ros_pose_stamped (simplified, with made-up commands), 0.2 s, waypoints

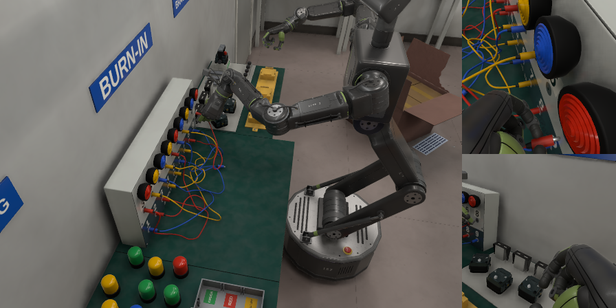R 440 -329 237, 13 55 -82, 92 24 31, 10, tips 18 29 106, 18 65 108, 7 43 74, -10 41 66, -21 39 59. L 672 124 131, 61 -31 -73, -2 -93 37, 1, tips 17 -35 106, 20 -56 108, 6 -45 62, -10 -43 56, -22 -42 51. Base. Camera 283 1298 1030, 15 -72 -67, -98 -21 1
right_pose: {position: {x: 0.4403, y: -0.3295, z: 0.2373}, orientation: {x: -0.551, y: -0.780, z: -0.275, w: 0.112}}
right_gripper: {position: 0.0097}
right_thumb: {thumb_x: 0.0177, thumb_y: 0.0291, thumb_z: 0.1061}
right_index: {index_x: 0.0175, index_y: 0.0645, index_z: 0.1077}
right_middle: {middle_x: 0.0066, middle_y: 0.0432, middle_z: 0.0741}
right_ring: {ring_x: -0.0097, ring_y: 0.0406, ring_z: 0.0661}
right_little: {little_x: -0.0213, little_y: 0.0395, little_z: 0.0593}
left_pose: {position: {x: 0.6720, y: 0.1238, z: 0.1313}, orientation: {x: 0.930, y: 0.049, z: 0.316, w: 0.181}}
left_gripper: {position: 0.0008}
left_thumb: {thumb_x: 0.0168, thumb_y: -0.0346, thumb_z: 0.1064}
left_index: {index_x: 0.0198, index_y: -0.0559, index_z: 0.1082}
left_middle: {middle_x: 0.0064, middle_y: -0.0448, middle_z: 0.0622}
left_ring: {ring_x: -0.0099, ring_y: -0.0428, ring_z: 0.0556}
left_little: {little_x: -0.0221, little_y: -0.0419, little_z: 0.0510}
base: {forward: 0.0000, left: 0.0000, turn_left: 0.000}

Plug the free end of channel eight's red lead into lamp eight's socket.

right_pose: {position: {x: 0.4405, y: -0.3296, z: 0.2372}, orientation: {x: -0.551, y: -0.780, z: -0.275, w: 0.112}}
right_gripper: {position: 0.0109}
right_thumb: {thumb_x: 0.0177, thumb_y: 0.0292, thumb_z: 0.1060}
right_index: {index_x: 0.0173, index_y: 0.0646, index_z: 0.1077}
right_middle: {middle_x: 0.0066, middle_y: 0.0434, middle_z: 0.0740}
right_ring: {ring_x: -0.0097, ring_y: 0.0399, ring_z: 0.0669}
right_little: {little_x: -0.0207, little_y: 0.0395, little_z: 0.0587}
left_pose: {position: {x: 0.6792, y: 0.1231, z: 0.1312}, orientation: {x: 0.931, y: 0.045, z: 0.315, w: 0.179}}
left_gripper: {position: 0.0000}
left_thumb: {thumb_x: 0.0181, thumb_y: -0.0427, thumb_z: 0.1022}
left_index: {index_x: 0.0205, index_y: -0.0478, index_z: 0.1040}
left_middle: {middle_x: 0.0063, middle_y: -0.0449, middle_z: 0.0630}
left_ring: {ring_x: -0.0098, ring_y: -0.0422, ring_z: 0.0562}
left_little: {little_x: -0.0217, little_y: -0.0419, little_z: 0.0510}
base: {forward: 0.0001, left: 0.0000, turn_left: 0.000}
